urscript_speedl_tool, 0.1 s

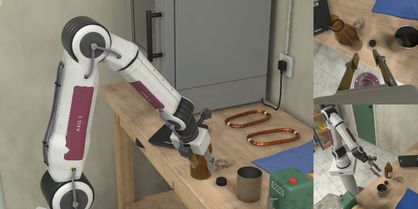R 123 808 1414, 28 84 46, 85 1 -53, 48. Camera 1780, -1 39 92, 100 2 0

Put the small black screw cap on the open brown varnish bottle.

speedl(in_tool([0.040, 0.088, 0.081, 0.00, 0.03, -0.04]), a=5)
rq_move(170)
